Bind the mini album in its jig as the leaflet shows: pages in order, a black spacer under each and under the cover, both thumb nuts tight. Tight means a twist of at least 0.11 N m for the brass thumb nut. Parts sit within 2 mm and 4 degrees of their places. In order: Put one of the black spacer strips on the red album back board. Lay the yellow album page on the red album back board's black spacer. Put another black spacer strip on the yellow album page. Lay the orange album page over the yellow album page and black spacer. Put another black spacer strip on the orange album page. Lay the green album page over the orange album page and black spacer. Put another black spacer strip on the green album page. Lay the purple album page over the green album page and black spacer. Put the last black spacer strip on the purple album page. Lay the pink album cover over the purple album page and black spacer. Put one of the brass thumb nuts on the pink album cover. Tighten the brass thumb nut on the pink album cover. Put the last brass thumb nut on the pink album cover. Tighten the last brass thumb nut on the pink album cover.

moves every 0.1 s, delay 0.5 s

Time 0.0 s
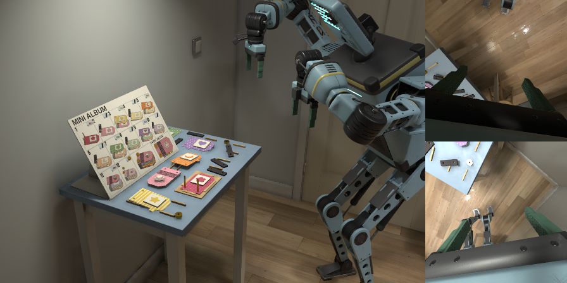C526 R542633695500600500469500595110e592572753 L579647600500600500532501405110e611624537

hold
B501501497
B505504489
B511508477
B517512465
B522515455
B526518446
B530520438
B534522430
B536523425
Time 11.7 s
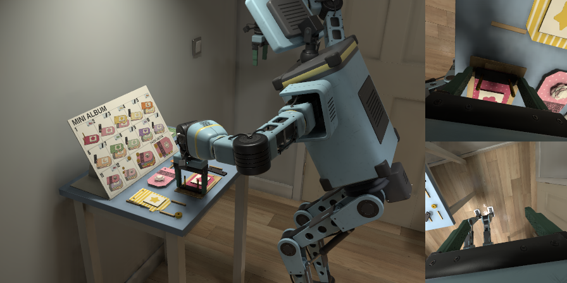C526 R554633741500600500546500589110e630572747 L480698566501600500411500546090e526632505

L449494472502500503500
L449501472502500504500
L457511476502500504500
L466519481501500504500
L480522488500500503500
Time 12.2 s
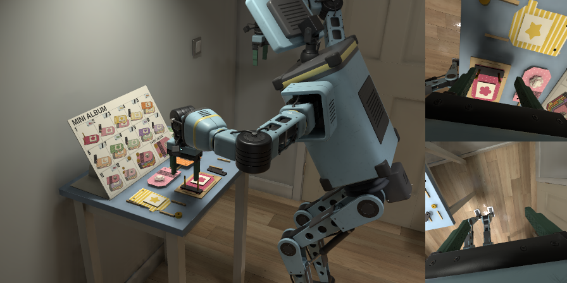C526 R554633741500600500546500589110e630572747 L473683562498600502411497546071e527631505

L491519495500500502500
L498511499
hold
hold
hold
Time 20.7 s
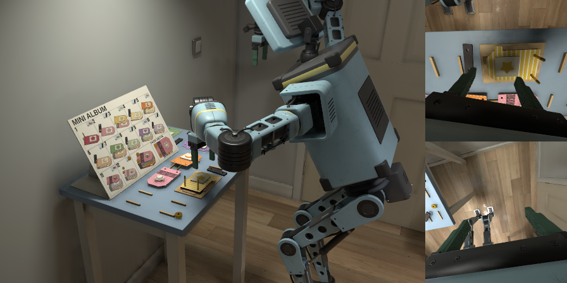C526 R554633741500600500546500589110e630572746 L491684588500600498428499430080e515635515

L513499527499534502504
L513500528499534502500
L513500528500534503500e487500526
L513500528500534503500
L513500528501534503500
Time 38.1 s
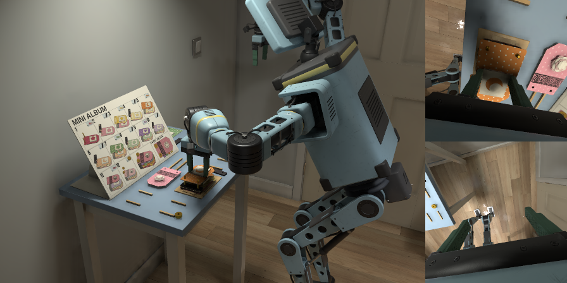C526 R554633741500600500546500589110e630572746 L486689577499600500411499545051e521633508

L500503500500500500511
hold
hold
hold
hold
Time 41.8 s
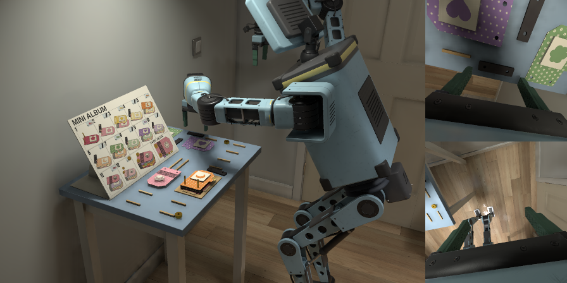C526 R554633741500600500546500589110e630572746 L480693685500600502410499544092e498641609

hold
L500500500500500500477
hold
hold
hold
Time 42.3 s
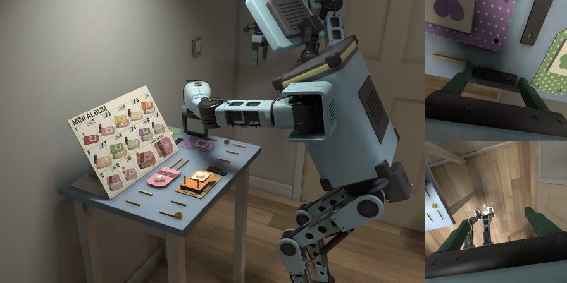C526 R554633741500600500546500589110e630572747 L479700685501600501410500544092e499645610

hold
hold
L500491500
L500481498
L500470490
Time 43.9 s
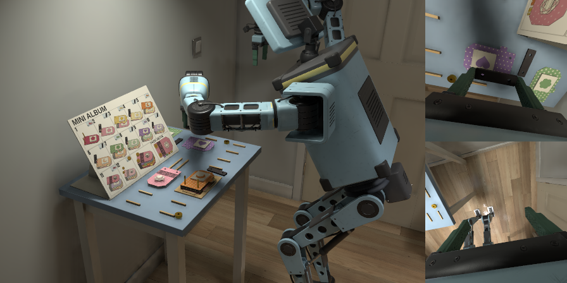C526 R554633741500600500545500589110e630572746 L480682656499600501410499545079e490638580

L501501436
L502501435
L502500436
L501500437
L501502441
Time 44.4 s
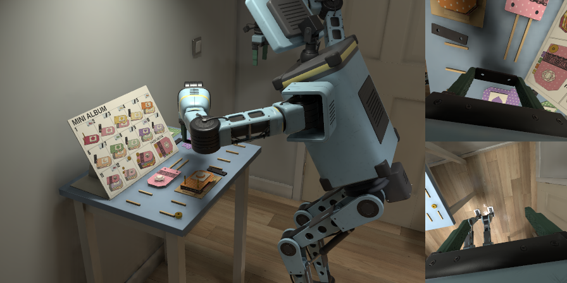C526 R554633741500600500546500589110e630571747 L481682621500600501411499545079e495638546

L501503448
L501504463
L500505477
L500504489
L500502496500500500500
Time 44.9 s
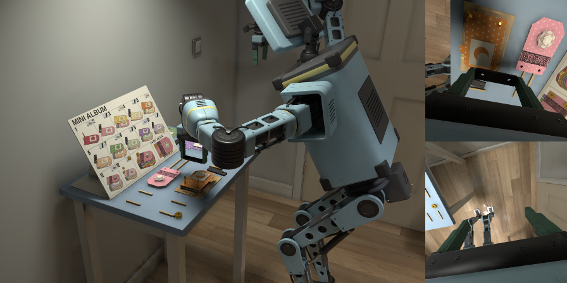C526 R554633741500600500546500589110e630572747 L482682587500600501411499545079e512635517

hold
hold
hold
L498500496
L496500493
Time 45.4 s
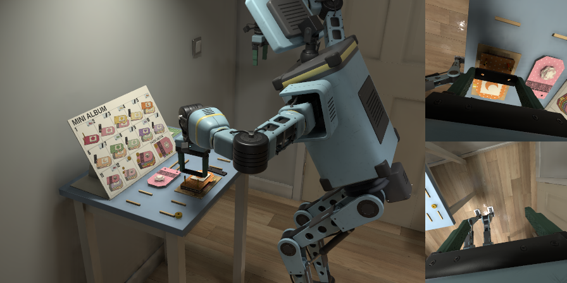C526 R554633741500600500546500589110e630572747 L482685570500600500411500545079e525631506

L495500492
L496501493
L498502496
L499504498
L499506499
L500508500
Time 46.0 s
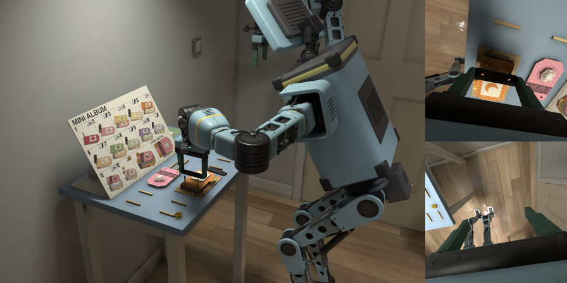C526 R554633741500600500546500589110e630572747 L481685568500600500411500546079e526631505

L500508500
L500508500
L500504500
hold
hold
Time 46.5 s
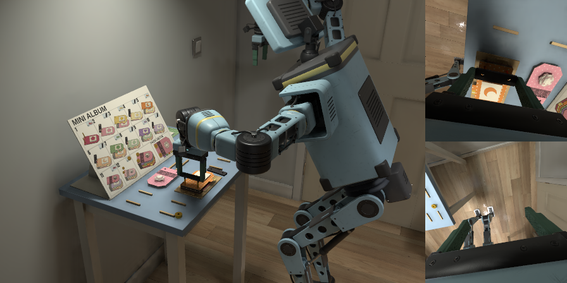C526 R554633741500600500546500589110e630572747 L480686566500600500411500545079e527631504

L500505500
L500509500
L501513500
L500510500
L500507500
L500504500500500500514
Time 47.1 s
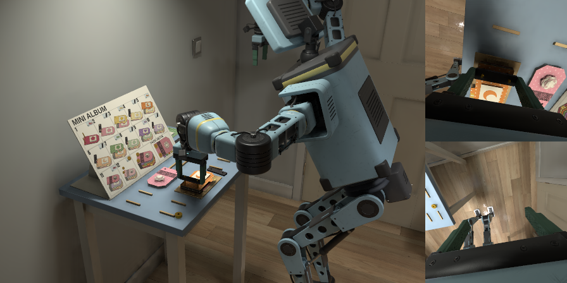C526 R554633741500600500546500589110e630572746 L480689566500600500411499545079e527631504

L500502500500500500511
L500501500
hold
hold
hold
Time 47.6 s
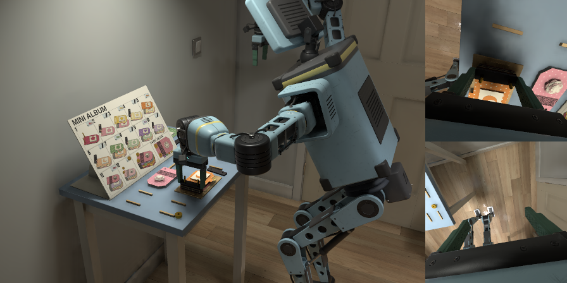C526 R554633741500600500546500589110e630572747 L480694566500600500411500546079e527632505

L500491500
L501481502500501500497
L507473512500503500507
L514472524499505500504
L523480538498511501500
L528491548497517502504e470505524
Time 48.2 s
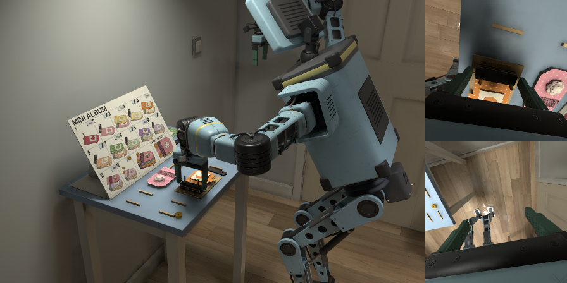C526 R554633741500600500546500589110e630572746 L480694566500600500411500546090e527632505

L526498554496521502500
L521499556497522503490
L513500558497522503497
L503500560497522503500
L492500561498522504497
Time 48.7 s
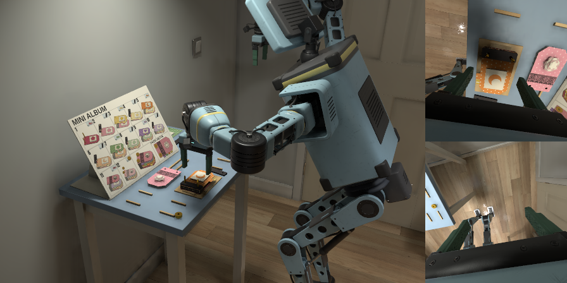C526 R554633741500600500546500589110e630572746 L486683576499600499416500553087e522632508

L485501560498522504494e474502560
L480501559498522504500e480499557
L477500559499522505500e486499554
L476500558500522505500e490497551
L476500558500522505500
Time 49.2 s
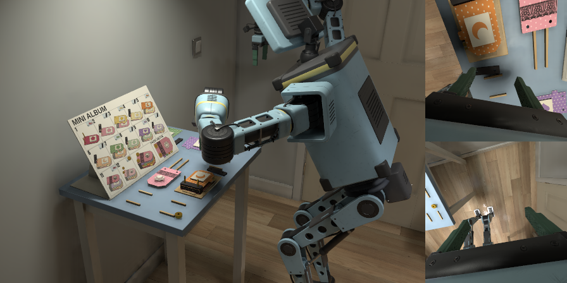C526 R554633741500600500546500589110e630572746 L495682606492599494443500582078e501637533

L475500558500522505500
L472499558501522505503
L467500554502522505500
L461500550502522506495
L453501544502522506500
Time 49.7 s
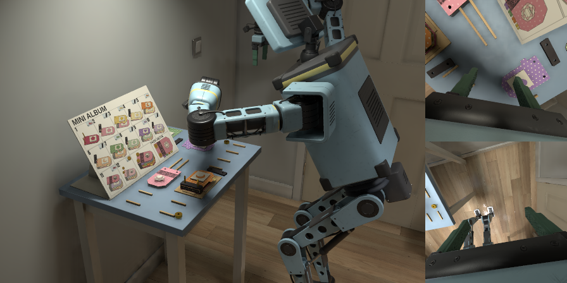C526 R554633741500600500546500589110e630572746 L485682638482598496481501598072e490637564

L449502538502521505500
L452508530502516504500e509500529
L459514522502511503500e509502528
L473518513502506502500
L486518505
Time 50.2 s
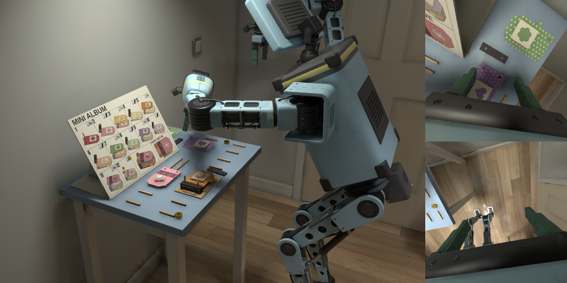C526 R554633741500600500546500589110e630572746 L469682668474596505521500598071e491636588

L494511500501501501500
hold
hold
hold
L499501500
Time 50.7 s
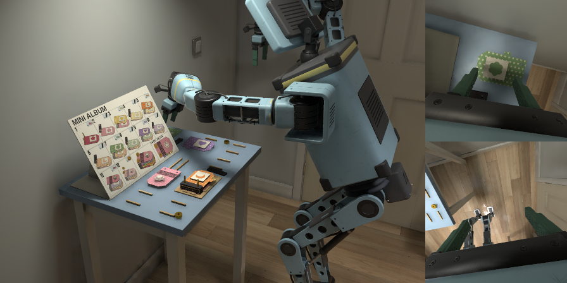C526 R554634741500600500546500589110e630572746 L448687683472595515546500589070e495637604

hold
L500500500
L500501500
L500506500
L500513501
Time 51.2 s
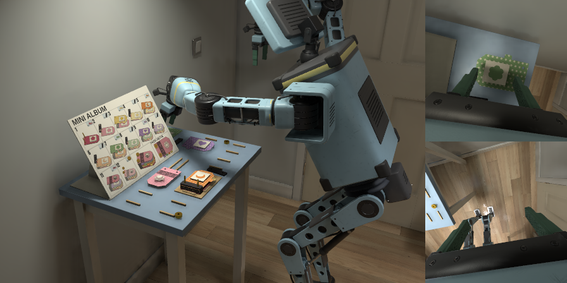C526 R554633741500600500546500589110e630572746 L447690683471594516547500588070e496638605

L500517501
L500518501
L500515501
L500511501
hold
hold
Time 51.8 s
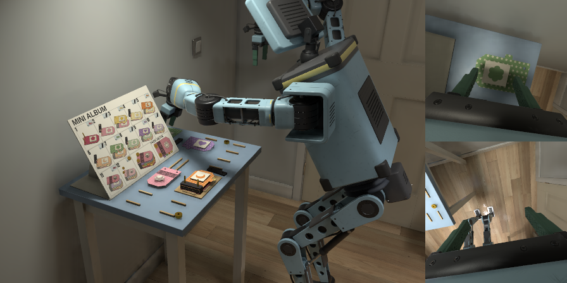C526 R554633741500600500546500589110e630572746 L447693683471594516546500589070e496640605

L500500500
L500500499500500499477
hold
hold
hold
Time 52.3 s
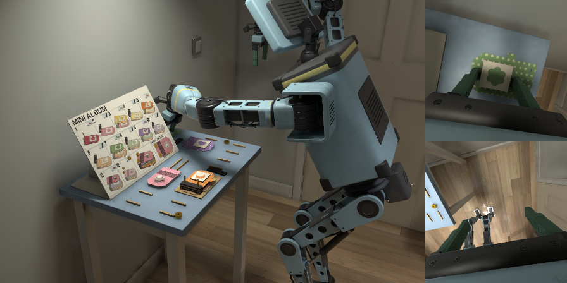C526 R554633741500600500546500589110e630572746 L446699683471594516546500589070e497643606

hold
hold
L500491501
L500481501500498500500
L501466500500492501500
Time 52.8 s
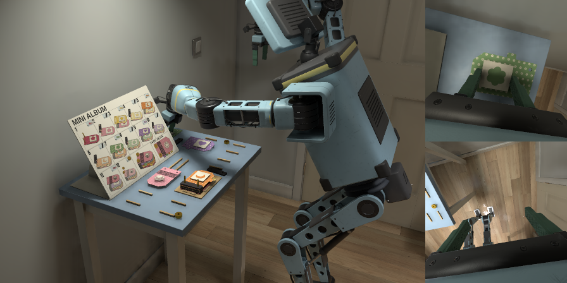C526 R554633741500600500546500589110e630572746 L446699683472595516547499589057e497643606

L504459499500485500500
L515465497500476500500e499478503
L527479494500469500500
L534491487499466500500
L537497480500465500500
L538501477500465500500
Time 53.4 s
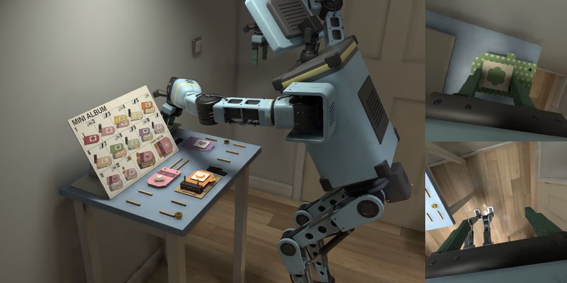C526 R554633741500600500546500589110e630572746 L447689683470594513539499592057e496640606

L537501474499465499500
L535501471499466499500e497501490
L531500468500466500500e494488484
L527500464500465499500e493479481
L523502460499464498500e494477478
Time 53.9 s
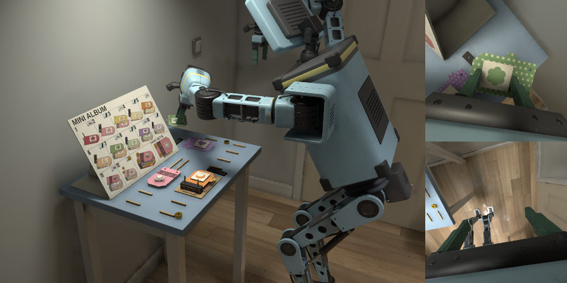C526 R554633741500600500546500589110e630572746 L463681677467594496483499598057e495634605

L518500458500465499500e494475473
L514501456500465499500e495474469
L510501455499465499500e496480466
L507499456500465499500e497487465
L507501456500465499500
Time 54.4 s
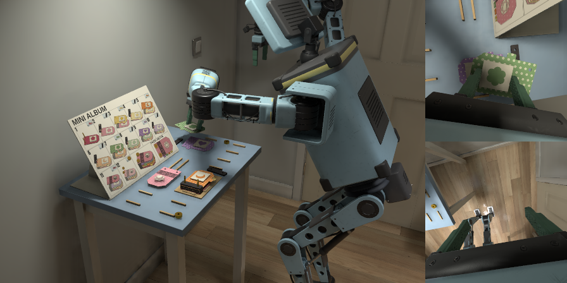C526 R554633741500600500546500589110e630572747 L479681660477595477428499569057e493631597

L506500458500465499500
L507501458500465499500
L507500458500465499500
L506500458500465499500
L506500459500466500500e510500453
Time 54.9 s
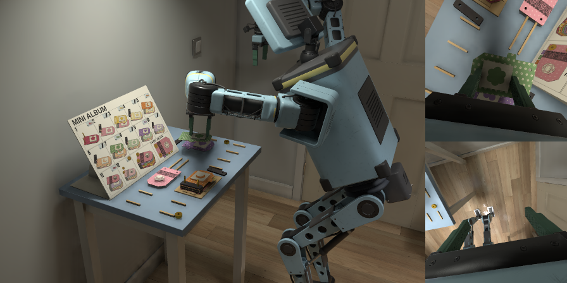C526 R554633741500600500545500589110e630572746 L485681637495595468401499512057e490620581

L506500460500466500500
L505500459500466500500
L505502457500470499500
L505503457500476499500
L504504466499485500500
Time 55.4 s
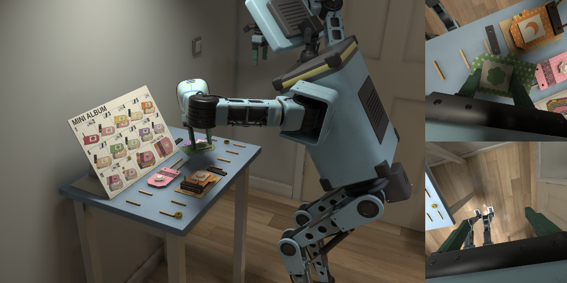C526 R554633741500600500546500589110e630572747 L489681615517595473414501450057e492622557

L502505478499493500500
L501504490
L500501497
hold
hold
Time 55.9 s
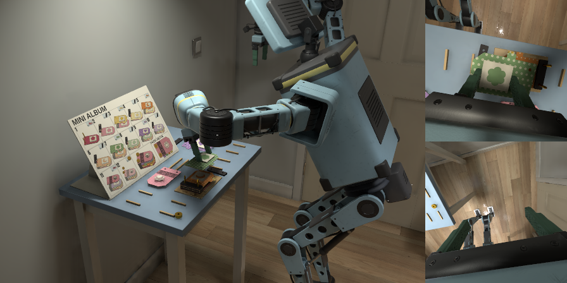C526 R554633741500600500545500589110e630572747 L492682593529595485451501413057e502624531

hold
L497500495
L494500491
L493501487
L492501486
L493501488
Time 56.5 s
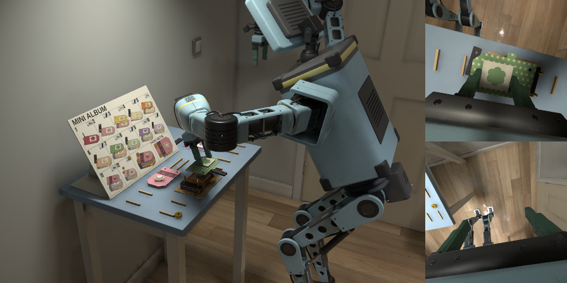C526 R554633741500600500546500589110e630572746 L492683589529595486454501411057e505626526

L494501491
L497503494
L498504497e501497498
L499506499
L500508500
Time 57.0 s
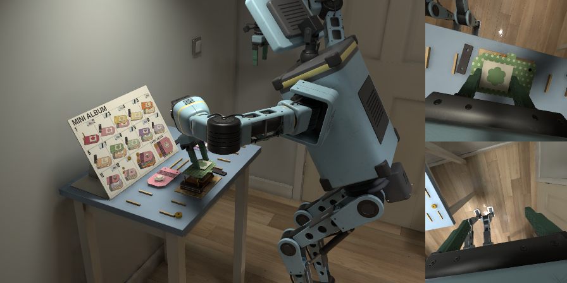C526 R554633741500600500546500589110e630572746 L489683583529595486454501411057e507626523

L500509500
L500507500
hold
hold
hold
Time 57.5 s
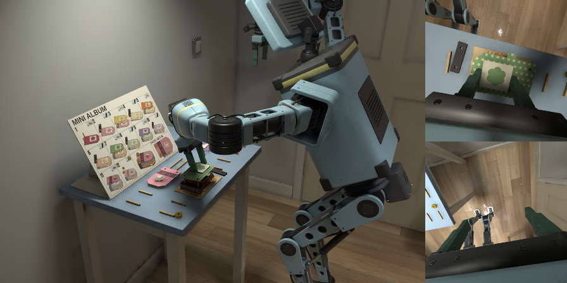C526 R554633741500600500546500589110e630572746 L487686581529595486454500411057e508626522

L501500500
hold
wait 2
L501501500
hold
hold
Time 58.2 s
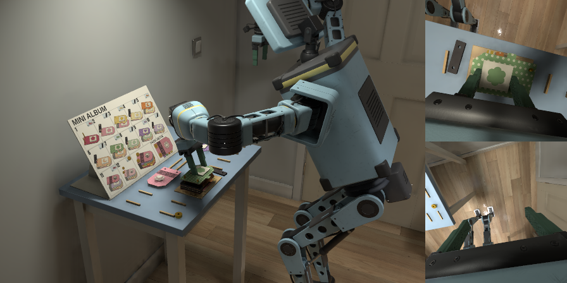C526 R554633741500600500546500589110e630572747 L488688581529595485454500411057e508627522

L499500500
hold
hold
hold
L500504500
L500509500
